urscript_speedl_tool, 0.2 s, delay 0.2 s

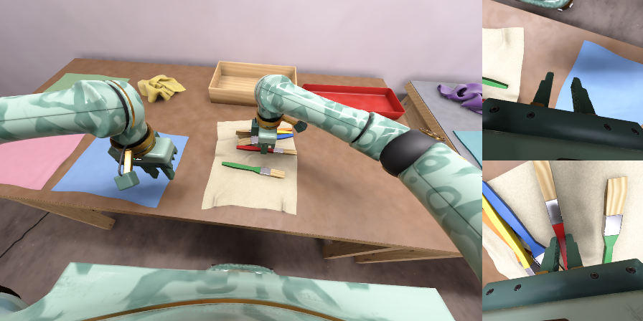R 75 458 341, 1 100 0, -12 0 -99, 12. L -197 385 207, -1 100 1, -100 -1 9, 31. Base. Camera 481, 0 84 54, 100 0 0

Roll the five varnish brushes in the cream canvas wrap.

speedl(in_tool([-0.077, 0.082, 0.003, 0.01, 0.00, -0.07]), a=5) # right
rq_move(235) # right
speedl(in_tool([0.000, 0.000, 0.000, 0.00, 0.00, 0.00]), a=5) # left
rq_move(184) # left
set_base([0.000, 0.000, 0.00])
